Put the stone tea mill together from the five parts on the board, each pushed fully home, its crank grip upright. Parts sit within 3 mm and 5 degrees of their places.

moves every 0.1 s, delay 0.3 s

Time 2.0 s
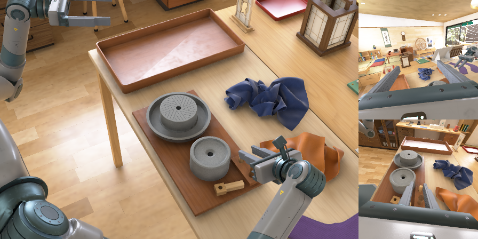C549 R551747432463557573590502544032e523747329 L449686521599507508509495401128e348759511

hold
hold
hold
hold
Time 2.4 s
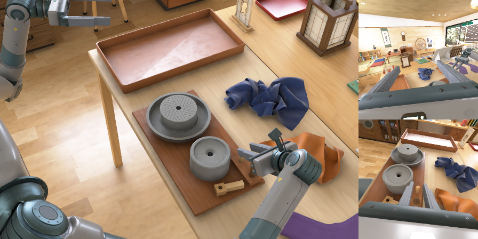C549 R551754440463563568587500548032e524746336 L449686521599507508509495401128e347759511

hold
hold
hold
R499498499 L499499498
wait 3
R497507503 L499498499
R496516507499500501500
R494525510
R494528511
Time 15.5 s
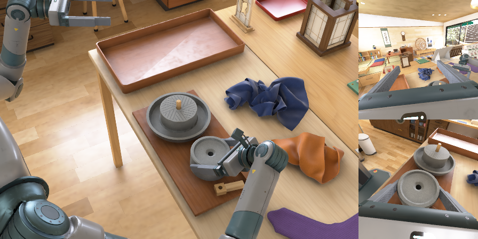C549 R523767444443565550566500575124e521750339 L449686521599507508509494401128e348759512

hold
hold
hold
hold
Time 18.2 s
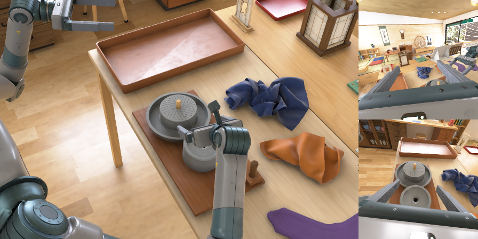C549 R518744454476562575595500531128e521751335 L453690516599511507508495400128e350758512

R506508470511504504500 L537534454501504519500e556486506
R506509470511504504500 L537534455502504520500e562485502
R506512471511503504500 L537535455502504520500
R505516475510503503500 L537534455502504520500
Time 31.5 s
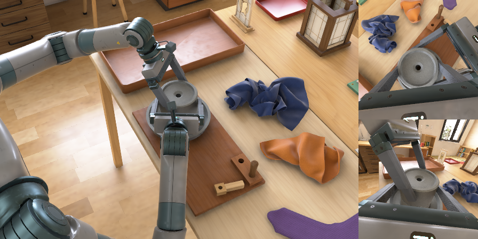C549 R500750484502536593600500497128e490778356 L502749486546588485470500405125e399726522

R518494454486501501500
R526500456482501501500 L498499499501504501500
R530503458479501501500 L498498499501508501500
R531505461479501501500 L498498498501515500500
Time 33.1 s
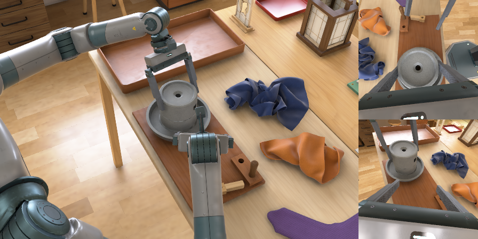C549 R519748446504570571600500495128e516757336 L501750485526588461417499445125e404721521

L498497499500516500500
L498497499500509500500
L498497499500505501500
hold
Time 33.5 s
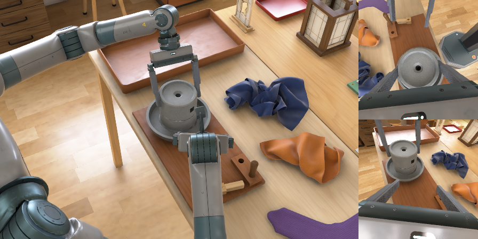C549 R519748446504570571600500495128e516757336 L501750485515588455405500468125e410718519

hold
hold
hold
hold
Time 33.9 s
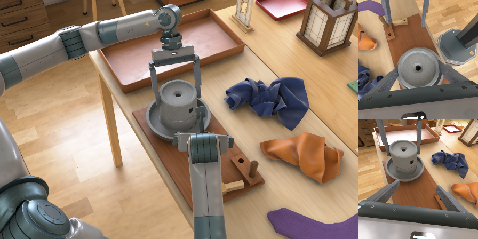C549 R519748446504570571600500495128e516757336 L501750485512588454404500474125e412717518

hold
hold
R499499498
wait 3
L498497499500504501500
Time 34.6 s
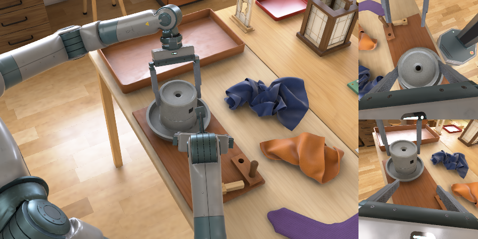C549 R519748446504570571600500495128e516757336 L501750485512588455404500474125e412717518

L498496499500509501500
L498496499499514501500e514488494
L498496499499516500500e514484495
L498496499499516500500e515482495
L497496499500513501500e513482496
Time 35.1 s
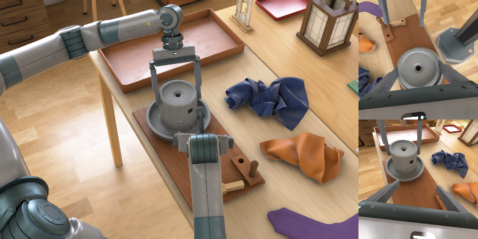C549 R519748446504570571600500495128e516757335 L501750485510588454402500479125e413717518

L498496499500509501500
hold
hold
hold
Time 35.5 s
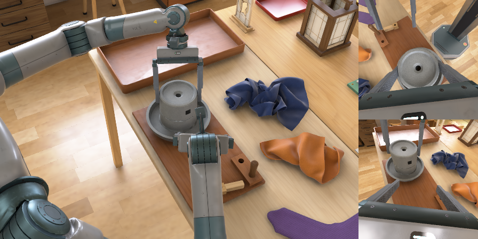C549 R519748446504570571600500495128e516757335 L500750485502588452400500496125e416712517

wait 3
R503501492499508500460 L498496499
R506503485499515500460 L497496498
R509505480498520500460
R509505479498522500461 L498497498500500501510
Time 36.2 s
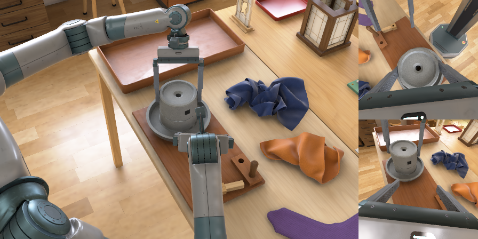C549 R519748446504570571600500495128e516757335 L500750485501588452400500498125e417710517

R509505479497523501500 L498497499
R509504480497523501500e504494498 L498501501
R509504481497523501500e512484494
R509503481497524501500e519476492 L499500502
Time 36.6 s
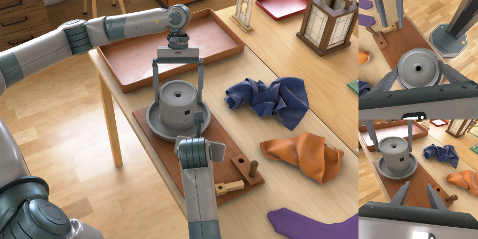C549 R522749440518572567597500474048e514759333 L500749484501588452400500498128e417710517

R508504481498523501500e518475495 L499492504
R508503481498523501500e518474498 L499481509e502483502
R507504480498523502500e517475500 L498469516499498500500e499472506
R507504480498523502500e517474503 L496461522498495499500
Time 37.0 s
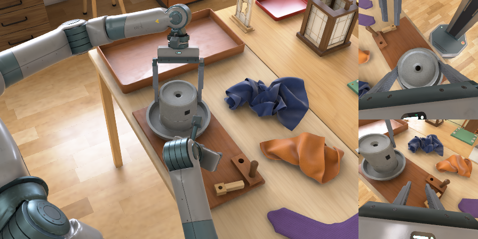C549 R525751433535574557585500448049e517755332 L500749485500588452400499498128e417710516

R507505480498523502500e515475504 L489463526495489499500
R507506481498523502500e514476506 L483469528493484499500
R506508481498523503500e512479507 L477478528491481499500
R506511482498523503500e514475506 L475485526491480498500
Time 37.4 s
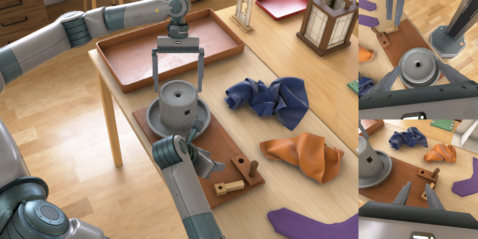C549 R528753426548576544567500426049e523746331 L500740490501587452400499496128e416703519

R506514485499522503500e515470505 L474489525491479497500
R506516488499520502500e514469507 L474491524491479496500
R503512492499514502500e509479506 L474492524490479496500
L474493525491479495500
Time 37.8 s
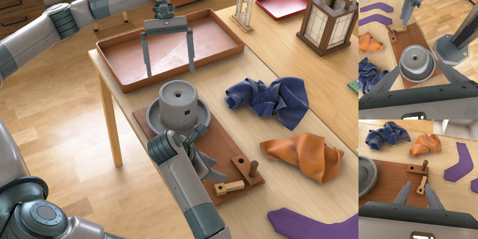C549 R531756420556578527544500410049e528738333 L493732499514583445403499475128e403702526

L473493527491479495500
R499499499500500500500 L473494528492480495500
L477494526494484495500
L482496521495488496500
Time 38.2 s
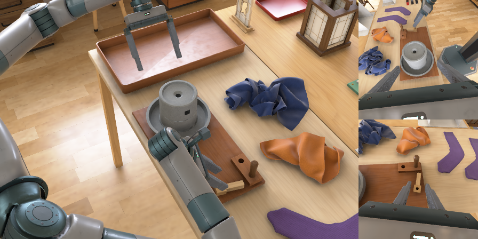C549 R533761417558580516526500404049e532730334 L486730507530576443412500453128e383707532

L489497512
L495499505
L499499501500499500500
hold
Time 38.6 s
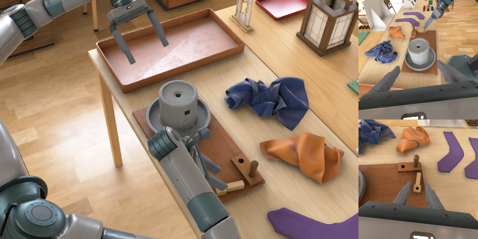C549 R533761417558580516526500403049e532730334 L476727518549568446426500433128e366710535

hold
hold
hold
hold
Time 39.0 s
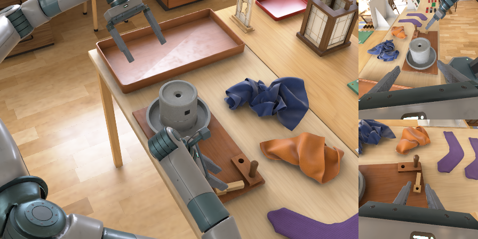C549 R533761417558580515526500403049e532730334 L475727520551567446428500431128e363710535

L500499498
hold
hold
L500499498
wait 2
R501508500e502496497
R503517500e503493494
R505526500e503492492
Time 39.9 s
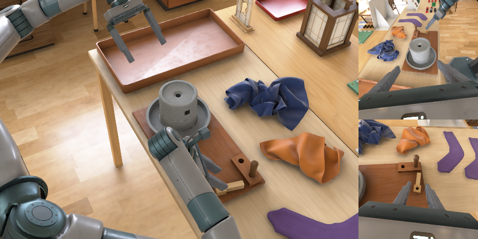C549 R533761417558580516526500403049e532730335 L475728519551567446428500431128e363711535

R506529501e503492492
R504526501e502494494
R503519500e502495496
R501510499
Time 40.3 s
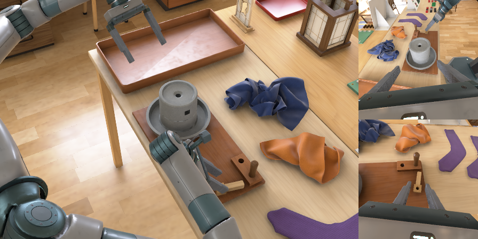C549 R533765417558580515526500403049e532728333 L475728519551567446428500431128e363711535

hold
R500501499
hold
R500500499500500500465
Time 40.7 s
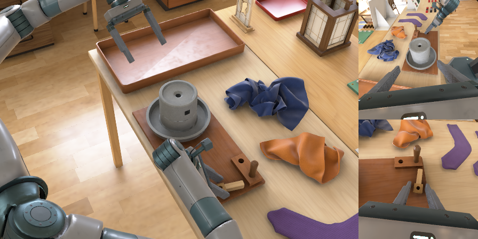C549 R535774418558580515526500403049e533726331 L475728519551567446428500431128e363711535

hold
R499499499
hold
hold
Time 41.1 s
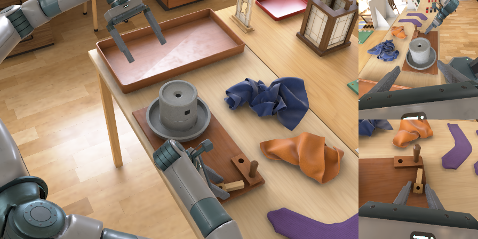C549 R535774418558580515526500403047e533726331 L475728519551567446428500431128e363711535

hold
R500490500500496500500e505486497
R499481500500493500500e509474493
R498474501500487500500e509469486
R495473503500482501500e506473481
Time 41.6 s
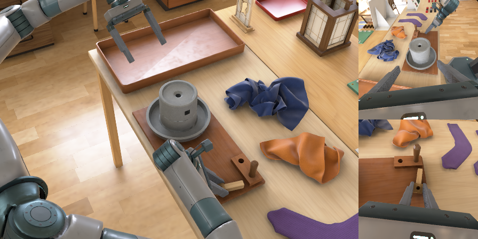C549 R535774418558580515526500403030e533727331 L475728519551567446428500431128e363711535

R494474506500479501500e504477478
R493476509500477500500e503480478
R493479511501477500500
R492482512501477500500e499490480
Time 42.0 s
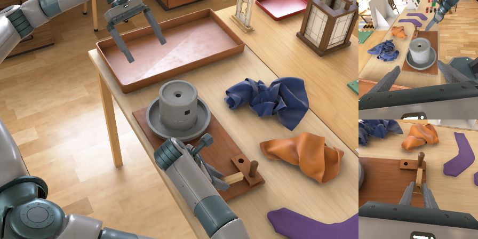C549 R534766419555580525542500409030e536717327 L475728519551567446428500431128e363711535

R493483512501478500500e499492480
R492484512500478500500
R493485512500477500500
R492486513501477500500
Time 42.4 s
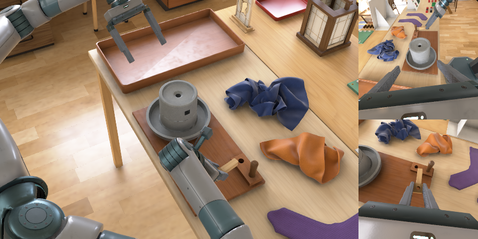C549 R532759423546580539565500424030e536711320 L475728519551567446428500431128e363711535

R493487513501477500500
R492488514501477501500
R492489515500477501500
R492491515500478500500
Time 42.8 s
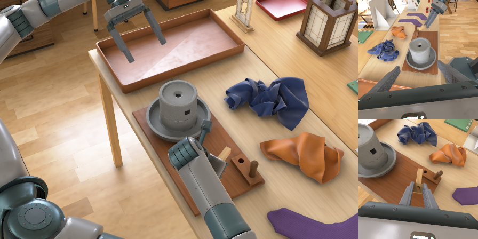C549 R530755427535580549582500442030e536708315 L475728519551567446428500431128e363711535

R492491516500478500500
R492492517501478500500
R492493518501477500500e503492507
R491495518501477500500
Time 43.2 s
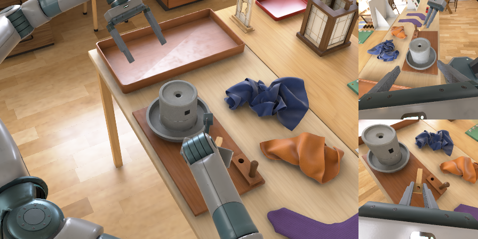C549 R527751433518580557595500470030e536705312 L475728519551567446428500431128e363711535

R491496519501477500500
R490497520500478500500
R490498521500478500500
R490499522500478500500
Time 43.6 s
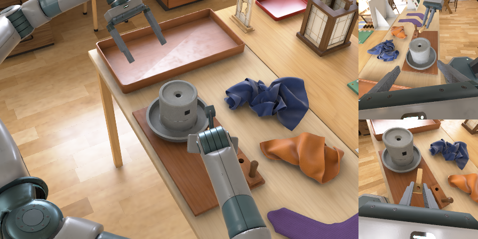C549 R524749439501580560600500498030e537702314 L475728519551567446428500431128e363711535

R489500523501477500500
R489501524501478500500
R488503524501481500500
R489503522500485499500
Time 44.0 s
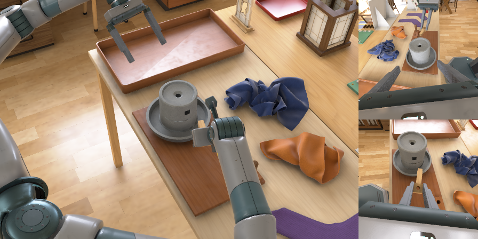C549 R521749447485580558597501525030e538702322 L475728519551567446428500431128e364711535

R492502514500491499500
hold
R499499501
hold
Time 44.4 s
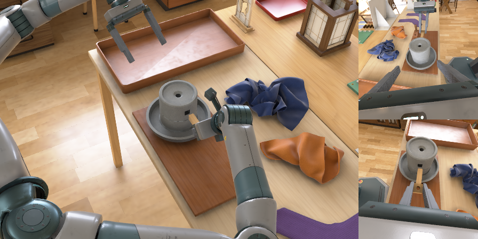C549 R518750455473580554590501545030e539705333 L475728519551567446428500431128e363711535

hold
hold
hold
hold
hold
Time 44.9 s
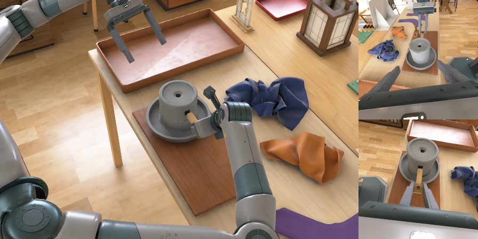C549 R517750457471580553588500548030e539705336 L475728519551567446428500431128e363711535

R500499498
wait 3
R499499500
R499499501
R498499503
R497499504
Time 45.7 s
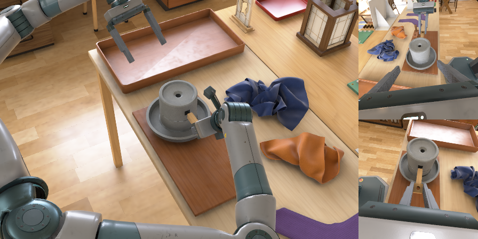C549 R517750456471580553588500548030e539705336 L475728519551567446428500431128e363711535

R496500505
R496500505
R496499505
R496499505
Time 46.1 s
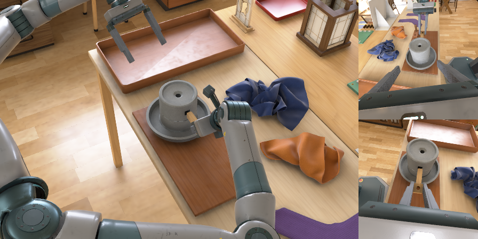C549 R516750458471580553588500548030e539705337 L475728519551567446428500431128e363711535

R496499505
R497499504
R497499504
R497499504
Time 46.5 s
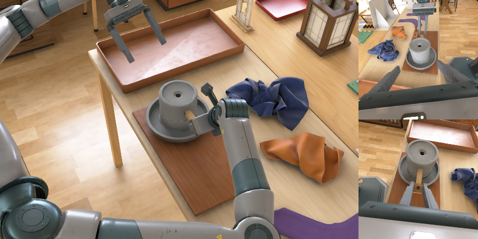C549 R515750460471580553588500548030e539705339 L475728519551567446428500431128e363711535

R496499505
R496499505
R496499505
R496499505
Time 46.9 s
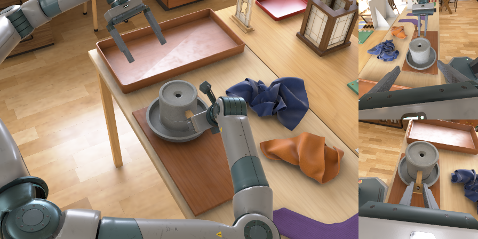C549 R514750462471580553588500548030e538705341 L475728519551567446428500431128e363711535

R496499505
R497499505
R497499504
R497499504
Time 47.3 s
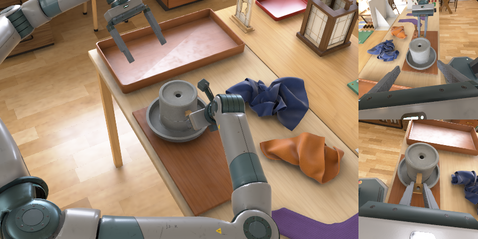C549 R513750464471580553588500548030e538705343 L475728519551567446428500431128e363711535

R496499504
R497499503
hold
hold
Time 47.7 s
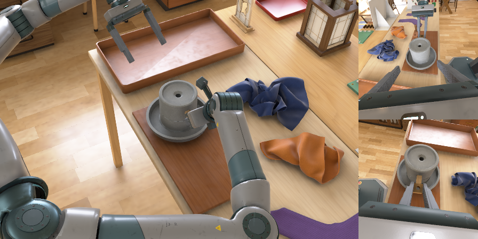C549 R512750466471580553588500548030e538705345 L475728519551567446428500431128e363711535

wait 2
R499499500500499500518
R499499499
R500499499
hold
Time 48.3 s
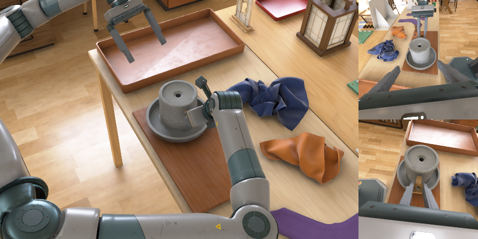C549 R512750466471580553588500548030e538705346 L475728519551567446428500431128e363711535

hold
hold
R500489497501501500500e501493498
R503479493501502501500
R511469484502506501500
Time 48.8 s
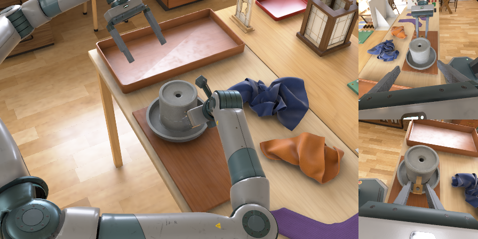C549 R512750467471580553587500548048e538705346 L475728519551567446428500431128e363711535

R521467474503511502494
R532472464504517502500
R538481457505520502500
R540491454506521502500
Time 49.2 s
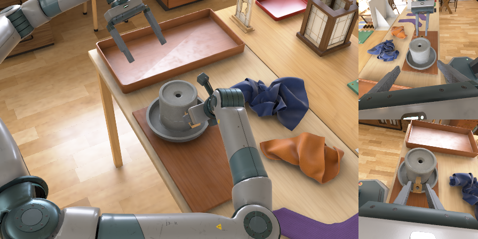C549 R513745465472579554589500546048e539702343 L475728519551567446428500431128e363711535

R541498455506521502500
R540504456506521501500e488504440
R540508457506522500500e486503443
R540514457506522500500e484504446
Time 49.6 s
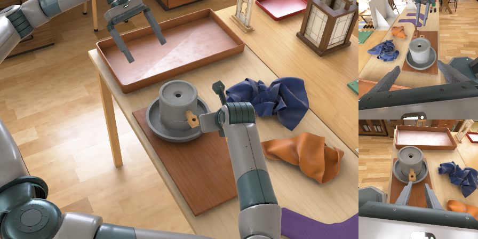C549 R525737451484575564597500525042e538700324 L475728519551567446428500431128e363711535

R540518457506521500500e483505452
R540523460506520499500
R537526466505518499500
R528527478504514499500
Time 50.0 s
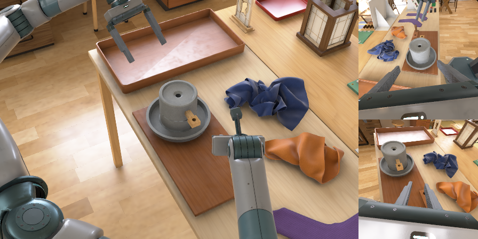C549 R540740436501570571600500498042e534701303 L475728519551567446428500431128e363711535

R519523491503510499500 L499499500
R510515498
hold
hold
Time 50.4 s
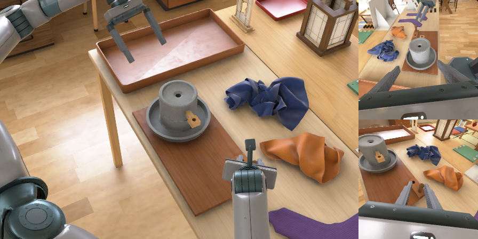C549 R552748424516566574598501478042e528704290 L475727519551567446428500431128e363711535

hold
hold
hold
hold
